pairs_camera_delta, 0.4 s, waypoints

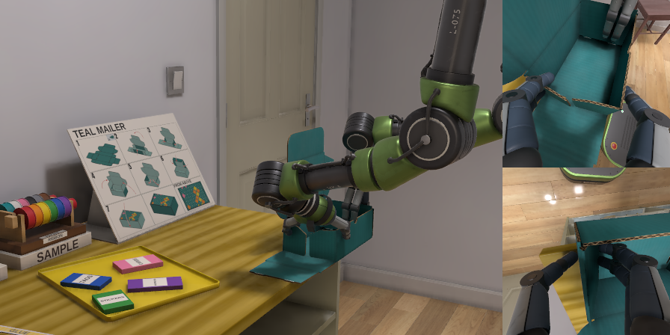R 259 136 1567, -14 98 10, -50 2 -87, 28, tips 0 -21 144, 12 26 146, -12 23 146. L 152 142 1405, 19 45 87, 96 10 -26, 104, tips 0 60 146, 12 -54 147, -12 -68 144. Base. Camera 478, 1 -98 -20

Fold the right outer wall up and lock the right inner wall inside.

R: position x=+0 y=+2 z=+1 rotation rx=-0.6 ry=+0.2 rz=-0.6 grip=-20 thumb thumb_x=+0 thumb_y=+6 thumb_z=-1 index index_x=+0 index_y=-7 index_z=-1 middle middle_x=+0 middle_y=-7 middle_z=-1 | L: position x=+2 y=+4 z=+2 rotation rx=-0.7 ry=+0.6 rz=-1.5 grip=-16 thumb thumb_x=+0 thumb_y=-5 thumb_z=+1 index index_x=+0 index_y=+1 index_z=+0 middle middle_x=+0 middle_y=+14 middle_z=+3 | base forward=+0 left=-1 turn_left=+0.0
